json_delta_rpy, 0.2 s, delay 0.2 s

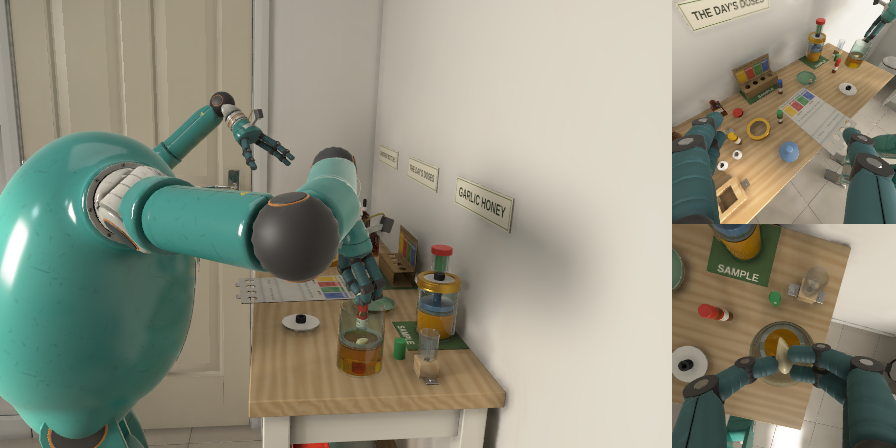R 369 -315 133, 26 -5 -96, -5 -100 4, 9, tips 0 -14 129, 12 12 130, -12 13 131. L 441 320 291, 39 -67 -63, -88 -47 -5, 126, tips 0 75 145, 12 -74 147, -12 -74 147. Base. Camera -82 -1032 466, 47 85 -23, 88 -47 4

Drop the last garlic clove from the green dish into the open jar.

{"right": {"grip": 0.17, "thumb": {"thumb_x": 0.0, "thumb_y": -1.7, "thumb_z": -0.1}, "index": {"index_x": 0.0, "index_y": 1.8, "index_z": -0.1}, "middle": {"middle_x": 0.0, "middle_y": 1.2, "middle_z": 0.0}}}
